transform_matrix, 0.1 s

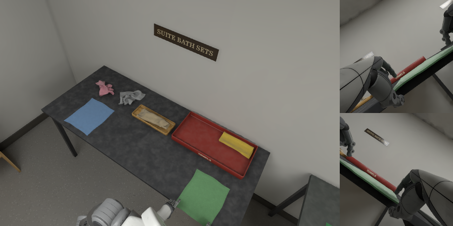R 392 -134 6, 78 11 -61, 61 8 79, 23, tips 14 23 134, 17 77 136, 7 47 80, -11 44 71. L 393 86 6, 78 -11 -61, -61 9 -79, 33, tips 14 -20 134, 17 -91 135, 7 -47 80, -11 -43 72. Base. Camera -39 -60 1433, 56 32 -77, 56 -83 6
right matrix: -0.137 0.609 0.782 0.392 0.991 0.083 0.109 -0.134 0.002 0.789 -0.614 0.006; gripper: 0.023; thumb: 0.014 0.023 0.134; index: 0.017 0.077 0.136; middle: 0.007 0.047 0.080; ring: -0.011 0.044 0.071
left matrix: -0.144 -0.606 0.782 0.393 -0.990 0.089 -0.114 0.086 0.000 -0.790 -0.613 0.006; gripper: 0.033; thumb: 0.014 -0.020 0.134; index: 0.017 -0.091 0.135; middle: 0.007 -0.047 0.080; ring: -0.011 -0.043 0.072
base: 0.000 0.000 0.000

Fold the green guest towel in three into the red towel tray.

right gripper: 0.018; thumb: 0.015 0.026 0.134; index: 0.017 0.072 0.136; middle: 0.006 0.047 0.081
left gripper: 0.031; thumb: 0.013 -0.020 0.134; index: 0.017 -0.086 0.135; middle: 0.007 -0.047 0.081; ring: -0.011 -0.044 0.072
